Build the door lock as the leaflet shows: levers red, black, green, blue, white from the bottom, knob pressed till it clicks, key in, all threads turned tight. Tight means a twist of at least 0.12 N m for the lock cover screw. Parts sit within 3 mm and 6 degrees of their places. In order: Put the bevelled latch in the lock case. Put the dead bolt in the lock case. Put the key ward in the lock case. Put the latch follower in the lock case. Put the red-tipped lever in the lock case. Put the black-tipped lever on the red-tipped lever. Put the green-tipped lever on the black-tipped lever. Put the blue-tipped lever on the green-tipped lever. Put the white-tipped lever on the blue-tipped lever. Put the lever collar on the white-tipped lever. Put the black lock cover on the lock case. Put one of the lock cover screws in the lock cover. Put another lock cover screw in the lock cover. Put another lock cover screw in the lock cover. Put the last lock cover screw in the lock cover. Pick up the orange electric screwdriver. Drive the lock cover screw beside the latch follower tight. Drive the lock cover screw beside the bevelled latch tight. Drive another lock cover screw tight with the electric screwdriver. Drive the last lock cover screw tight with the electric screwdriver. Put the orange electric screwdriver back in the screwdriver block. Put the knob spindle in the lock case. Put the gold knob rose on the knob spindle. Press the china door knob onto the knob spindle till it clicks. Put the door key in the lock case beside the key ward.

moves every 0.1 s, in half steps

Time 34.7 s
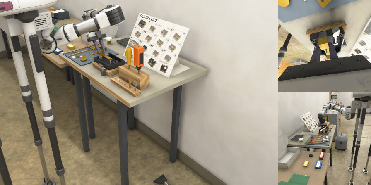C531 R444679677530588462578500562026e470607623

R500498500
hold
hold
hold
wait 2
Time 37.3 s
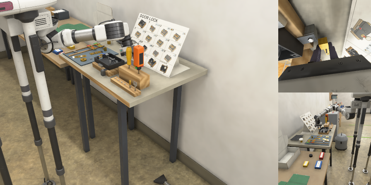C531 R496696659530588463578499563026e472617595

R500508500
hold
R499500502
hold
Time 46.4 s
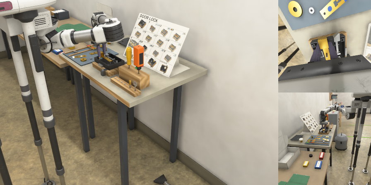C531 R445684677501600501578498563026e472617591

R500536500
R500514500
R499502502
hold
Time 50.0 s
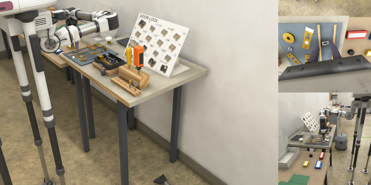C531 R394689719500600500421500562037e462626659

R499520502500498500500
R498538503500496500500
R499540502
R500528500
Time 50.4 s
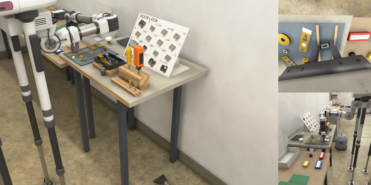C531 R394695719500600500420500560037e461629660

R500514500
hold
hold
R500500500500500500464
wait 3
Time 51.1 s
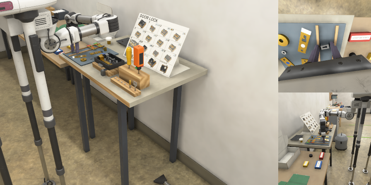C531 R394697719500600500420500560037e462629660

hold
hold
hold
hold
R501482498
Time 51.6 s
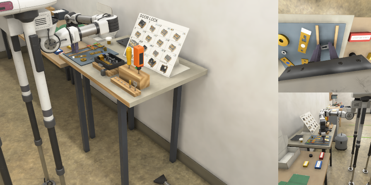C531 R394697719500600500420500560026e462630660

R504464495500506500500
R515454484501532498500
R529456469500560500500
R545462452500582500500e533480435
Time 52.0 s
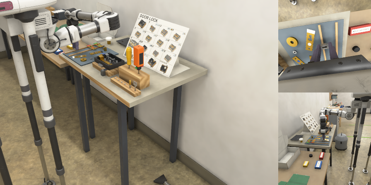C531 R397688716500600500435500576026e464624655

R556470442500594500500
R557478440498600499500
R556484442498600499500
R556486442498600499500
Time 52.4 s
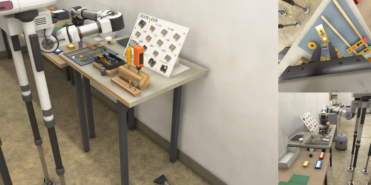C531 R409683704500600500499500600026e470620638

R554486441500600500500
R554486441500600500500
R554486441498600499500
R556486442498600499500
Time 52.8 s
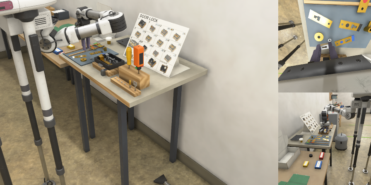C531 R420680691500600500566500575026e473614618

R554486443498600499500
R554486443500600500500
R554486443500600500500
R555484439498600499500e477478403
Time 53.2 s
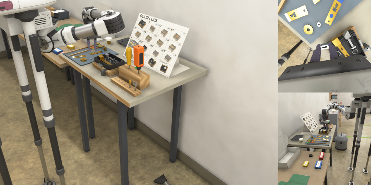C531 R432677679500600500599500513026e471609598

R557486440498600499500
R556490442500600500500e469488413
R553498445500596500500e477514419
R543516452498582499500e485524435
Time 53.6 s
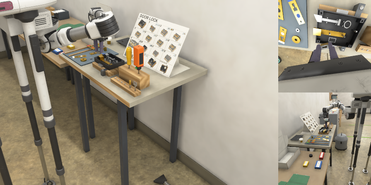C531 R443675667500600501583500445026e465607579

R533532465498566499500
R518542481498538499500
R508546493
R501540498
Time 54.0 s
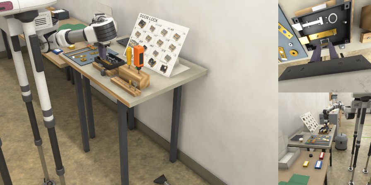C531 R448683662500600500562500422026e464611574

R500530500
hold
R499504502
R500500500
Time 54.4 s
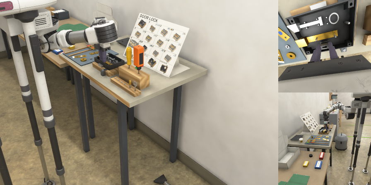C531 R448687662500600500563500422026e465612575

hold
hold
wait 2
R500500500503500500500
R501502498505500497500
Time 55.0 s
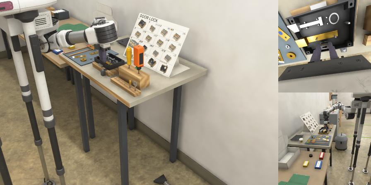C531 R448687662501600501563500422026e465613574

R501506498
R498510499
R500510500
R500508500
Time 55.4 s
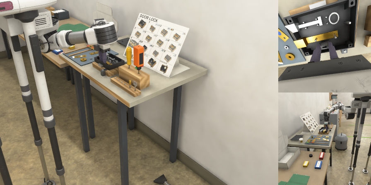C531 R448689662502600502563500422026e465613573

R500506500
R500506500
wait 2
R500504500
hold
R499502502
hold
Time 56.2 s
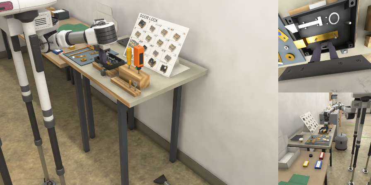C531 R448689662502600502563500422026e465614573

hold
R498502499
hold
hold
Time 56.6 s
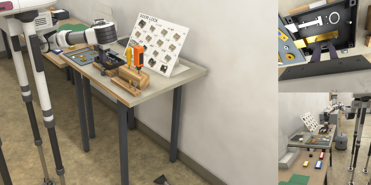C531 R448689662502600502563500422026e465614573

hold
hold
R501502498
R503504500
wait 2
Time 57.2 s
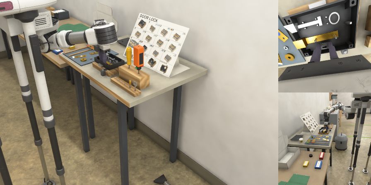C531 R448690662502600502563500422026e465614573

R500500500
hold
R500500500500500500510
R500500500500500500506
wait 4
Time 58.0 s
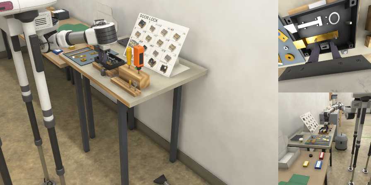C531 R448690662502600502563500422032e465614573

hold
hold
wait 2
R500484500
R500464503500498500497
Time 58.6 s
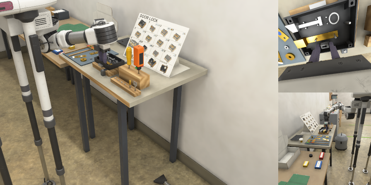C531 R448688662502600502563500422032e464613573

R498442519500486500500
R498432542500470500500
R497448579497446500500
R495476613497426500500
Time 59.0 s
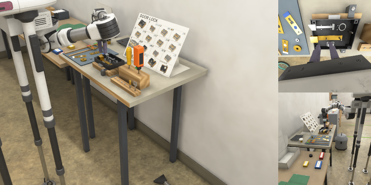C531 R447676673501600501582500443029e467609581

R492498631499414502500
R492506633500410500500
R492506633500408500500
R492508633500410500500
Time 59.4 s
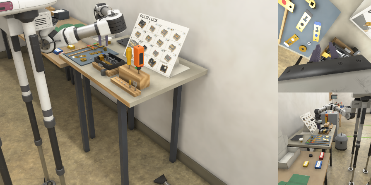C531 R446677701500600500600500504029e473613611

R494512635500412500500
R496516629501416498500
R496532606501428498500
R497544576501444498500
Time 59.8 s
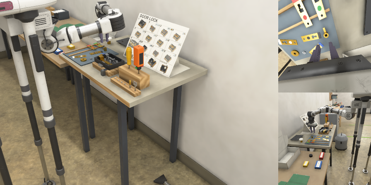C531 R444682725500600499582500557029e471620637

R499546540502468501500
R502536514
R503520502
hold
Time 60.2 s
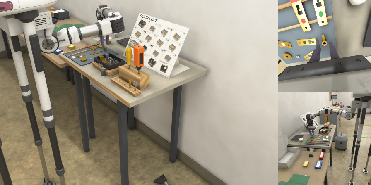C531 R444688728500600500577500564029e470624642

R500502500
hold
hold
hold
R500512500
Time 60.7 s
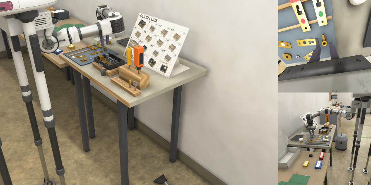C531 R444688728500600500577500564029e470624642

R500524500
R498532499
R498532499501502498500
R500526500
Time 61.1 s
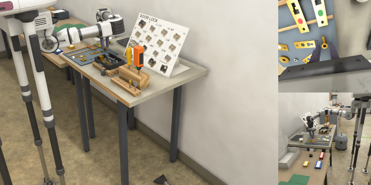C531 R444694728500600500577500563029e470627642

R500516500
R500508500
hold
hold
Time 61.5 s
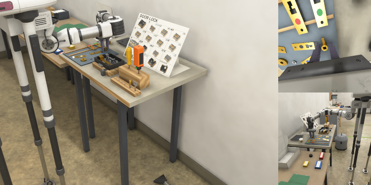C531 R444696728500600501578499563029e470628642

R500500500500500500472
hold
hold
hold
hold
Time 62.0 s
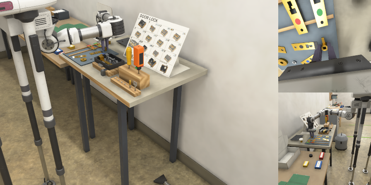C531 R444696728500600501578499563019e470628642

hold
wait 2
R501484498
R502468494
R512450469
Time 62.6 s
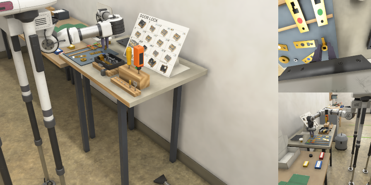C531 R444692727500600501578499563019e470627641

R522442439
R535448410
R538462396499500502500e518484392
R542472388e514494381
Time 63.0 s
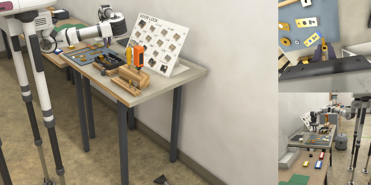C531 R452682708500600501578499563019e474621623

R543476386
R543476386
R543476386
R543476386
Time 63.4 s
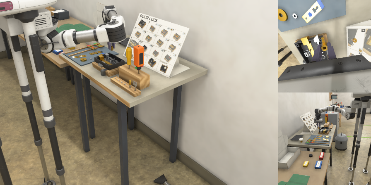C531 R461677685500600501578499563019e473619598

R542480388
R538502400
R531524418
R519540454
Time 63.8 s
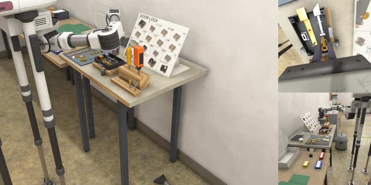C531 R468679665500600501578499563019e467621576

R506544482
R501538498
R500526500
R500512500500502500500
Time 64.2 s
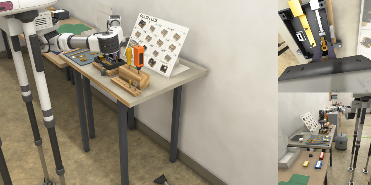C531 R468686664500600500578500563019e467624574

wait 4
R500500500
hold
hold
hold
R498502499
R498510499
R500516500
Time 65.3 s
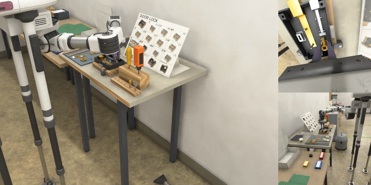C531 R468687664500600500578500562019e467625574

R500516500
R500510500
R500506500
R500506500
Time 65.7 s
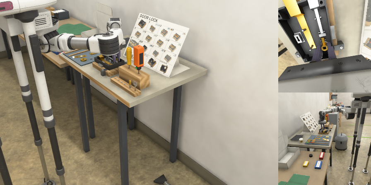C531 R468689664500600500578500562019e467626574

hold
hold
R500500500500500500510
R500500500500500500506
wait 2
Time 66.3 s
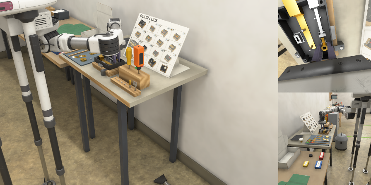C531 R468690664500600500578500562021e467626574

hold
hold
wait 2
R500484500
R498466503500500500513
